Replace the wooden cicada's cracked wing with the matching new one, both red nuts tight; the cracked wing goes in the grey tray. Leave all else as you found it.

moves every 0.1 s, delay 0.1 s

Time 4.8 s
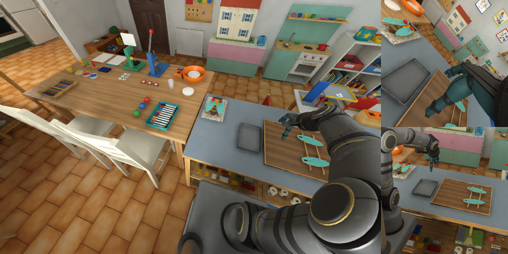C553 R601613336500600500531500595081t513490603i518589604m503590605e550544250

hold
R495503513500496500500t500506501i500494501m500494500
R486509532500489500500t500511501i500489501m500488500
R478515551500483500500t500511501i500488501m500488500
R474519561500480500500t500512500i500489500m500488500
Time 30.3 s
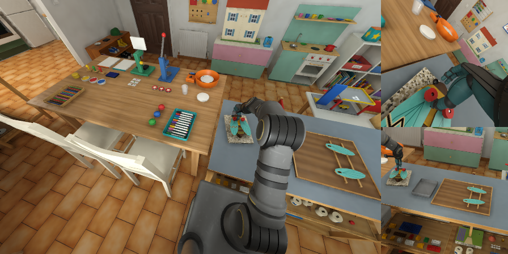C553 R572651390499600500502500600049t509504604i518566605m503566605e555567298

R489500506t504510500
R487500501t506508500
R486500496t507506501
R488500491t508501501
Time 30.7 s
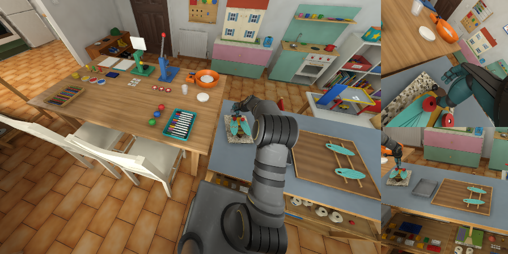C553 R569651393500600500502500600037t506516603i518566605m503566605e554568300

R492501487t508497501
R498501485t507493501
R504501485t504490501
R510501488t501488502
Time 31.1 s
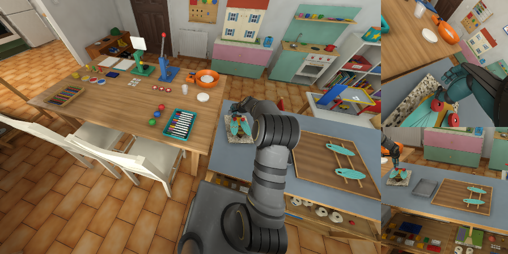C553 R566651390500600500502500600031t516523603i518566605m503566605e553565298

R513500492t497488501
R515500497t495490501
R515500502t492494500
R513500508t491498500
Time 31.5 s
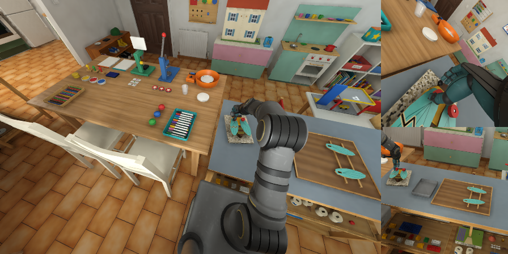C553 R569651388499600500502500600044t521509605i518566605m503566605e555564296

R508500511t491503500
R503500514t493507500
R496500513t496509500
R492500510t499510499
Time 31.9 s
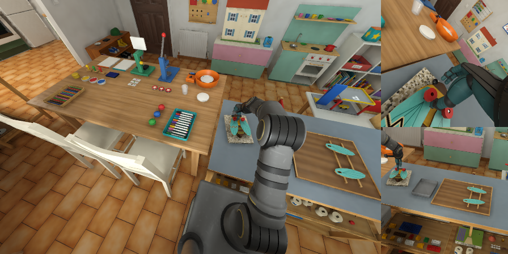C553 R572651391499600500502500600049t510504605i518566605m503566605e556566298

R489499506t503510499
R487499501t506509500
R487500496t508506500
R489500490t508501501
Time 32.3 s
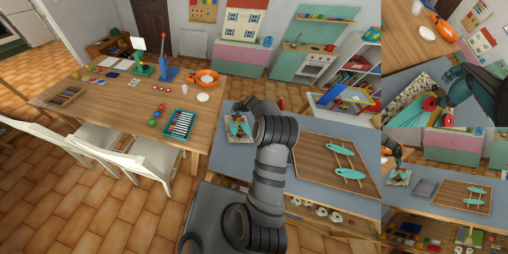C553 R569651393500600500502500600037t506516603i518566605m503566605e554568300

R493501487t508497501
R497501485t507493502
R503501485t504489502
R509501487t501487502
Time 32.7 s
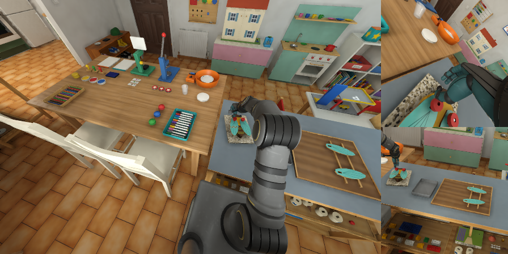C553 R566651390499600500502500600030t516523603i518566605m503566605e553565297

R513501492t497487501
R515501497t495490500
R514500503t493494500
R512500508t493500500
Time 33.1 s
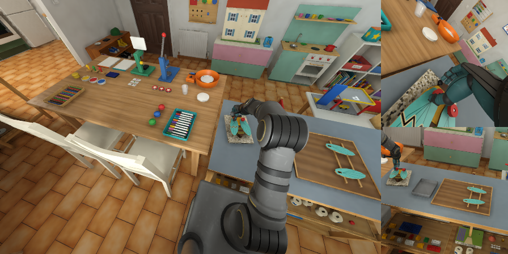C553 R569651388499600500502500600046t519508605i518566605m503566605e555564296

R507500511t494504500
R502500513t497506500
R496500512t499507500
R492500510t502507500
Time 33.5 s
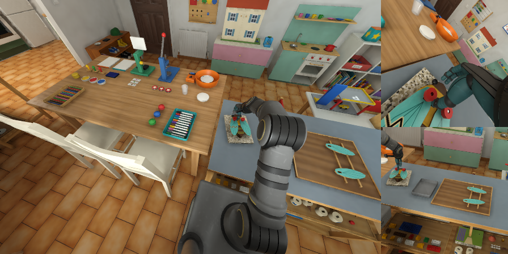C553 R572651390500600500502500600047t509507604i518566605m503566605e556566298

R489500506t504506500
R487500501t506504500
R487500496t507502500
R489500490t507498500
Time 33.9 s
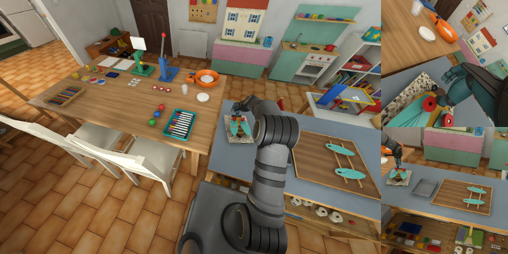C553 R569651393499600500502500600037t508517604i518566605m503566605e554568300

R495501482t506495501
R503501471t504493501
R508500470t500492501
R508500478t497492501
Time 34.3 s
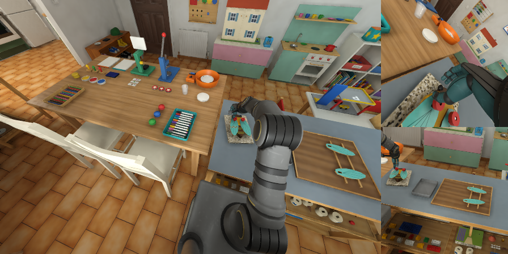C553 R567651389499600500502500600036t518518604i518566605m503566605e554564297

Rt496496500
R501500497t497500500
hold
hold
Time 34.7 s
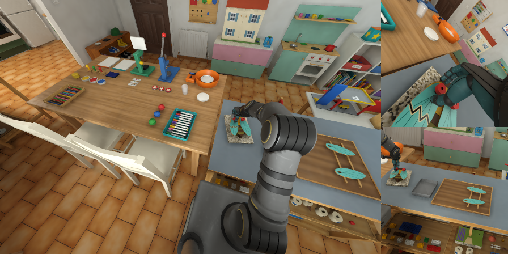C553 R568651384499600500502500600042t514511605i518566605m503566605e555562293

R506500508t499501500
R511500516500501499500
R513500520
R510500518
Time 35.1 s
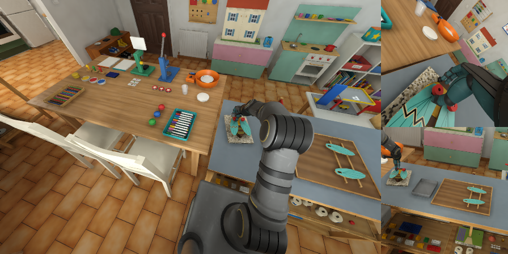C553 R570651386500600500502500600042t513512605i518566605m503566605e555563295

R504499516
R499499514t502504500
R493500512t504504500
R489500508t504504500
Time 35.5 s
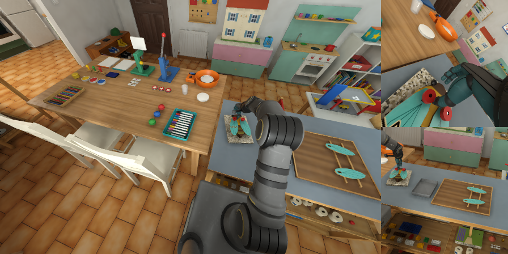C553 R572651392501600500502500600042t509512604i518566605m503566605e555567298

R487500503t505503500
R486500498t506501500
R487500493
R490501489t505495501
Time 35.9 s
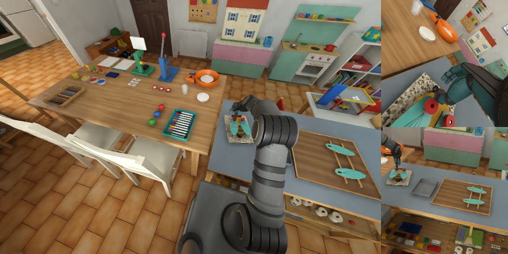C553 R568651393500600500502500600034t513519604i518566605m503566605e553568299

R496501486t503493501
R502500486t500492501
R507499488t498494500
R510499490t496495500
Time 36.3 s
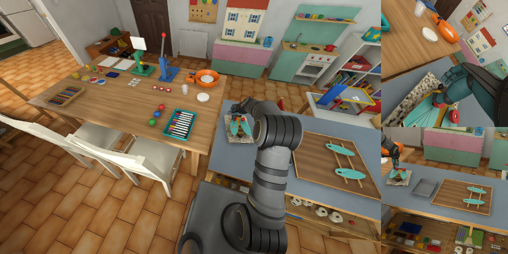C553 R567651389500600500503500600040t519513605i518566605m503566605e553565297

R508499488t494498500
R504500485t494500500
R500500487t496502500
R499500491t499503500
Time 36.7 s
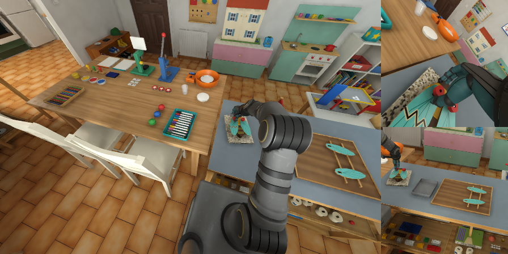C553 R569651385500600500503500600044t513510605i518566605m503566605e554563295

hold
hold
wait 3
Rt500505500i500495500m500495500
hold
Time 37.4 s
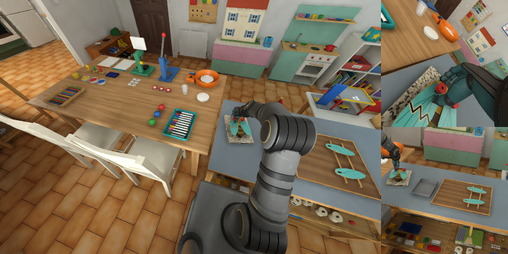C553 R568651383500600500503500600041t512512605i518566605m503566605e555561293

Rt500505500i500495500m500495500
Rt500505500i500494500m500495500
Rt500505500i500494500m500495500
Rt500505500i500494500m500495500
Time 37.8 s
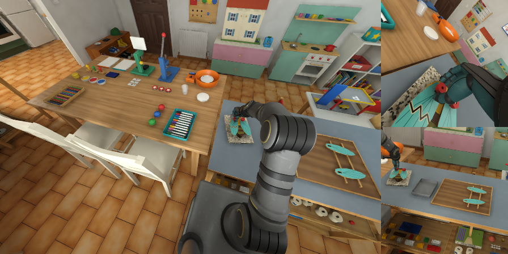C553 R568651383500600500503500600028t512518605i518559606m503559605e555561293

Rt500505500i500494500m500495500
Rt500505500i500494500m500495500
Rt500505500i500494500m500495500
Rt500503499i500497499m500499499
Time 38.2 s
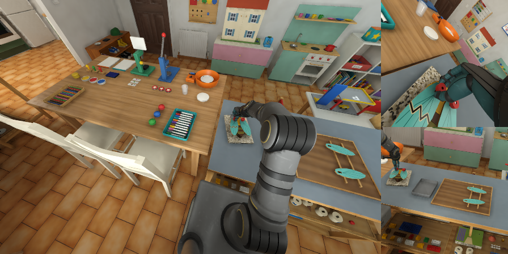C553 R568651383500600500503500600018t513523605i518553606m503554606e555561293

Rt501507498i500496498m500498499
Rt501511496i499494497m500497498
R501500500500496501500t501512497i499493498
R501499500500488501500i499492498m500495498e512502500
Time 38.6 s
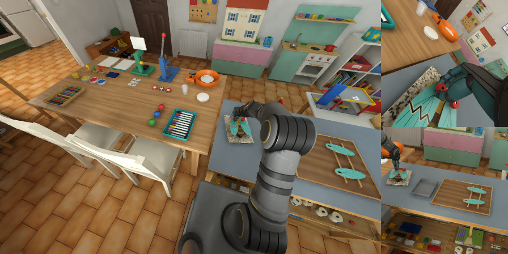C553 R568651383500600500503500600016t513524604i518552605m503554605e555561293

R501498500500481501500
R500497500500477500500
R500495500500477500500t500511497m501496499
R501494500500481500500
